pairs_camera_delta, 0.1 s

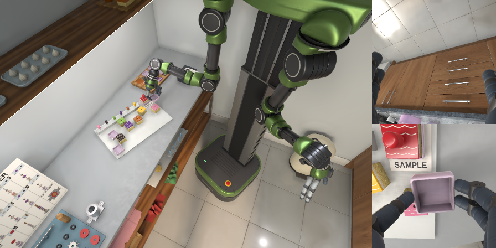R -218 -189 1424, 2 60 80, 66 -62 44, 51, tips 0 -34 145, 12 33 146, -12 34 146. L 557 282 896, 11 87 48, 84 -34 42, 126, tips 0 75 145, 12 -74 147, -12 -74 147. Base. Camera 1119, -3 -59 -81

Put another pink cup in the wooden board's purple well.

R: position x=-6 y=-54 z=+40 rotation rx=+0.0 ry=-1.3 rz=-2.7 grip=-15 thumb thumb_x=+0 thumb_y=+5 thumb_z=-1 index index_x=+0 index_y=-4 index_z=-1 middle middle_x=+0 middle_y=-4 middle_z=-1 | L: position x=+0 y=+0 z=+0 | base forward=+0 left=+0 turn_left=+0.0
